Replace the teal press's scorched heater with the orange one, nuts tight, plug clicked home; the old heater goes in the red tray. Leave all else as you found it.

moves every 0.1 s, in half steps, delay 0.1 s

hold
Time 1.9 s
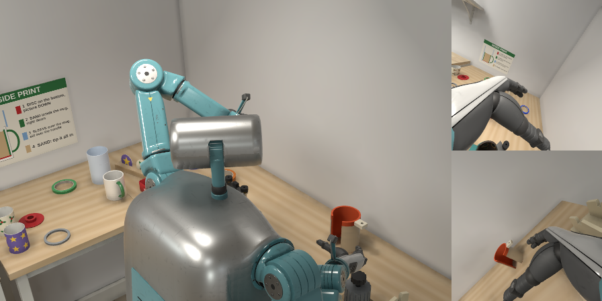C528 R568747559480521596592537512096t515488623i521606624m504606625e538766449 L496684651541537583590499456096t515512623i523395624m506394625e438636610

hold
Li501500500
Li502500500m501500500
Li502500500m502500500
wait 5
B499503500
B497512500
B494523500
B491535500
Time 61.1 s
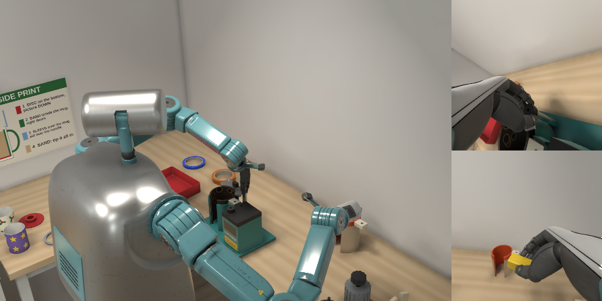C528 R570734574488576564591483538019t515529624i521563625m504563625e521727473 L503754652501600500490500401020t515472624i524438626m506437625e441687666

L500498500500506500500t500501500i500499500m500499500
L502498501500548500500t500501500m500499500
L502498501500594500500t500502500i499498500m500498500e437480544
L500498500500620500500t500502500i500498500m500498500
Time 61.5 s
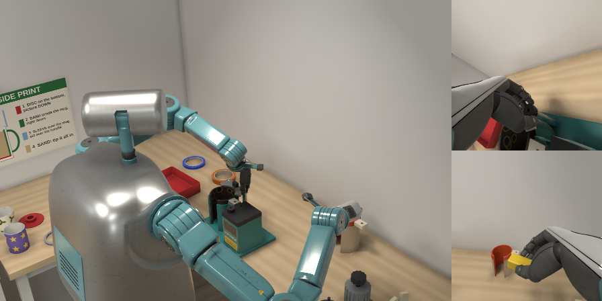C528 R570734574487576564591483538019t515529624i521563625m504563625e521727473 L503754652500600500469500405024t515474625i524436626m506435625e435685670

L497500501500624500500t500504500i500494500m500496500e402488553
L497500501498620499500t500503500
L498500499498616499500t500501500e429488528
L498500499500600500500t501499500e455478513
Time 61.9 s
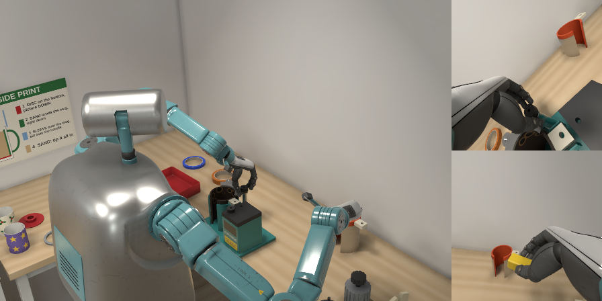C528 R570733574488576564591483538019t515529624i521563625m504563625e521727473 L503754652500600500412500453032t514478625i524431626m506431625e421684678

L502498501500580500500m500499500
L502498501498568499500
L499502502498566499500
L501500503500568500500e494548508
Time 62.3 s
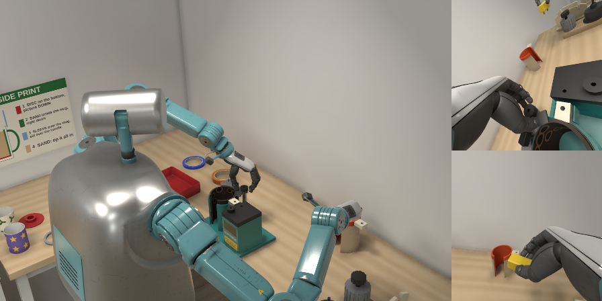C528 R570734574488576564591483538019t515529624i521563625m504563625e521726473 L503754652500600500401500513032t515477625i524430626m506430625e415681679

L502500501500570500500e501578507
L501500498500572500500e511588500
L500500500501584498500e536584487
L498502499500604500500
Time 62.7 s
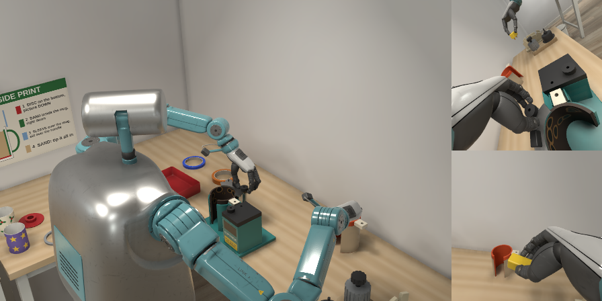C528 R570734574488576564591483538019t515529624i521563625m504563625e521727473 L503754652500600500419500558032t515477625i524430626m506430625e416694680

L500500500500594500500t500494500i500507499m500505500
L501500498501554498500
Lt500495500i500506500m500505500
Lt499500500m500505500
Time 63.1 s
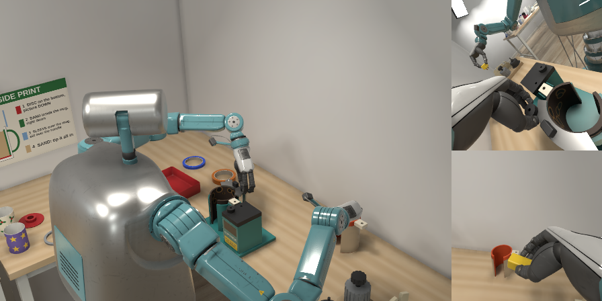C528 R570734574488576564591483538019t515529624i521563625m504563625e521727473 L503754652500600500464500593024t516473625i524435625m506434625e427702675

L500500500502472501500i499499500m500505500
L501502503502428501500t501493498i499503499m500502499
L499500502500402500500t502486496i499506498m500502498e425472532
L497498501498404499500t502482495i499509497m500504497
